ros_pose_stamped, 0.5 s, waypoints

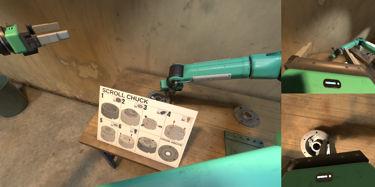R 596 -269 98, 29 -5 -96, -17 -99 0, 9. L 577 150 508, 43 -90 -7, -89 -44 14, 110. Base. Camera 131 -14 691, 63 -12 -76, -19 -98 0
right_pose: {position: {x: 0.5963, y: -0.2693, z: 0.0983}, orientation: {x: 0.985, y: -0.083, z: 0.148, w: 0.014}}
right_gripper: {position: 0.0094}
left_pose: {position: {x: 0.5767, y: 0.1499, z: 0.5081}, orientation: {x: 0.645, y: -0.345, z: 0.551, w: 0.401}}
left_gripper: {position: 0.1100}
base: {forward: 0.0000, left: 0.0000, turn_left: 0.000}

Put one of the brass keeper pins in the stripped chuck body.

right_pose: {position: {x: 0.5962, y: -0.2694, z: 0.0856}, orientation: {x: 0.985, y: -0.083, z: 0.149, w: 0.009}}
right_gripper: {position: 0.0001}
left_pose: {position: {x: 0.5763, y: 0.1490, z: 0.5083}, orientation: {x: 0.646, y: -0.345, z: 0.551, w: 0.401}}
